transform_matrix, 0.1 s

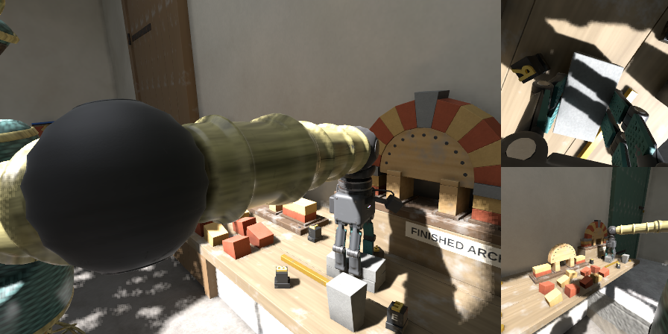R 739 -456 898, 0 0 -100, -93 -37 0, 56. Camera 297 -892 1246, 43 87 -23, 89 -46 -7
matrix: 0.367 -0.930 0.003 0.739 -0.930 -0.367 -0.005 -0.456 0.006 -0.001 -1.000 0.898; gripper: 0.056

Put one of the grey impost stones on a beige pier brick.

matrix: 0.367 -0.930 0.005 0.740 -0.930 -0.367 -0.005 -0.455 0.006 -0.002 -1.000 0.902; gripper: 0.044
